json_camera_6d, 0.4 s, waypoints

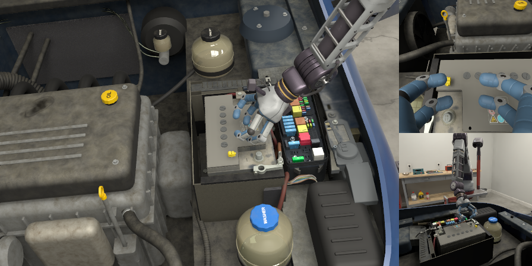R 104 -11 1152, -64 55 53, -3 -71 70, 45, tips 18 -34 133, 18 27 131, -18 27 131, -18 -27 131. Camera 889, -11 -69 -72
{"arm": {"position": [0.104, -0.011, 1.152], "rotation": [-0.767, -0.431, -0.475, -0.033, -0.713, 0.700], "gripper": 0.045, "thumb": [0.018, -0.034, 0.133], "index": [0.018, 0.027, 0.131], "middle": [-0.018, 0.027, 0.131], "ring": [-0.018, -0.027, 0.131]}}

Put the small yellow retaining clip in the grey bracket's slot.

{"arm": {"position": [0.074, 0.031, 1.134], "rotation": [-0.755, -0.443, -0.484, -0.032, -0.712, 0.701], "gripper": 0.041, "thumb": [0.018, -0.030, 0.131], "index": [0.018, 0.028, 0.131], "middle": [-0.018, 0.027, 0.131], "ring": [-0.018, -0.028, 0.131]}}
